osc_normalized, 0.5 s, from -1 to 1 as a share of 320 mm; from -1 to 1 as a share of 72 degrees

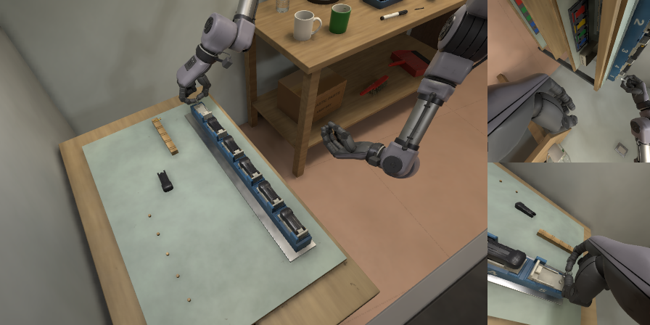R 185 -460 84, 0 0 -100, 74 -68 0, 0, tips 15 35 108, 22 56 109, 5 45 62, -12 43 55, -28 40 51. L 100 -61 41, -45 -80 40, -11 50 86, 10, tips 15 -34 124, 22 -59 125, 5 -59 125, -12 -60 122, -31 -61 110. Base. Camera 776 20 707, -54 -30 -78, -43 90 -5

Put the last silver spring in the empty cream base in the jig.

[-0.009, -0.003, -0.003, 0.000, 0.000, 0.000, 0.99, 0.000, 0.000, 0.000, 0.000, 0.000, 0.000, 0.000, 0.000, 0.000, 0.000, 0.000, 0.000, 0.000, 0.000, 0.000, 0.000, 0.000, 0.000, 0.000, 0.000, 0.000, 0.80, 0.000, 0.000, 0.000, 0.000, 0.000, 0.000, 0.000, 0.000, 0.000, 0.000, 0.000, 0.000, 0.000, 0.000, 0.000, 0.000, 0.000, 0.000]
